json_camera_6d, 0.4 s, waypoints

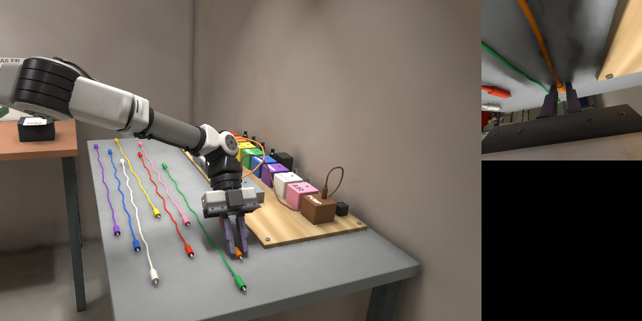R -6 180 776, 18 93 -31, 94 -6 35, 16. Base. Camera 443, 6 -94 -33
{"arm": {"position": [-0.006, 0.180, 0.776], "rotation": [-0.303, 0.353, 0.885, 0.936, -0.064, 0.346], "gripper": 0.016}, "base": [0.000, 0.000, 0.000]}

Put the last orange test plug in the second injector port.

{"arm": {"position": [-0.008, 0.171, 0.775], "rotation": [-0.303, 0.351, 0.886, 0.936, -0.065, 0.346], "gripper": 0.000}, "base": [0.000, 0.000, 0.000]}
